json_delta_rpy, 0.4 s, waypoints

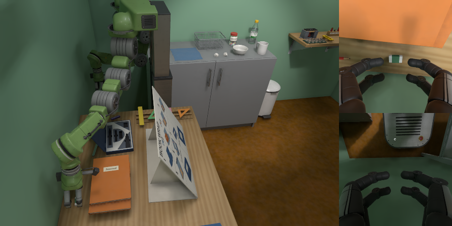R 281 -124 781, 0 0 -100, 0 100 0, 20, tips 18 -18 130, 18 18 131, -18 18 131, -18 -18 131. L 305 780 901, 12 2 -99, -10 100 1, 45, tips 18 31 130, 18 -30 130, -18 -30 130, -18 31 130. Base. Camera 53 1323 1703, -14 -77 -63, -99 16 2

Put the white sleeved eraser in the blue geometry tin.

{"right": {"position": {"x": 0.1, "y": 0.1, "z": -0.1}, "thumb": {"thumb_x": 0.0, "thumb_y": -0.5, "thumb_z": -0.6}, "index": {"index_x": 0.0, "index_y": -0.5, "index_z": 0.2}, "middle": {"middle_x": 0.0, "middle_y": -0.5, "middle_z": 0.2}, "ring": {"ring_x": 0.0, "ring_y": 0.5, "ring_z": 0.1}}, "left": {"position": {"x": 18.0, "y": 2.6, "z": -30.2}, "thumb": {"thumb_x": 0.0, "thumb_y": -0.4, "thumb_z": 0.4}, "index": {"index_x": 0.0, "index_y": -0.8, "index_z": 0.0}, "middle": {"middle_x": 0.0, "middle_y": -0.8, "middle_z": 0.0}, "ring": {"ring_x": 0.0, "ring_y": 0.2, "ring_z": 0.1}}}
